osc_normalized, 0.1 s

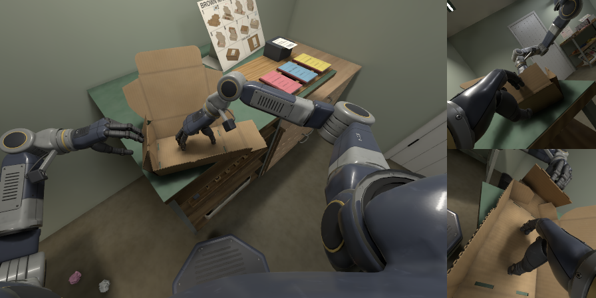R 465 -19 835, 1 1 -100, 6 100 1, 89, tips 14 -7 124, 24 98 125, 6 97 124, -10 40 66, -21 39 59. L 457 169 901, 2 -71 -70, -3 70 -71, 57, tips 15 -11 124, 24 -83 125, 6 -83 125, -10 -40 66, -21 -39 60. Base. Head -14 54. Camera 101 -17 1298, 56 -15 -81, -25 -97 0

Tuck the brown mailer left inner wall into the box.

[0.000, 0.000, 0.000, 0.000, 0.000, 0.000, -0.83, 0.000, 0.000, 0.000, 0.000, 0.000, 0.000, 0.000, 0.000, 0.000, 0.000, 0.000, 0.000, 0.000, 0.000, 0.000, 0.017, -0.078, 0.000, 0.000, -0.006, -0.001, -0.19, 0.000, 0.000, 0.000, 0.000, 0.000, 0.000, 0.000, 0.000, 0.000, 0.000, 0.000, 0.000, 0.000, 0.000, 0.000, 0.000, 0.000, 0.000, 0.000, 0.000]
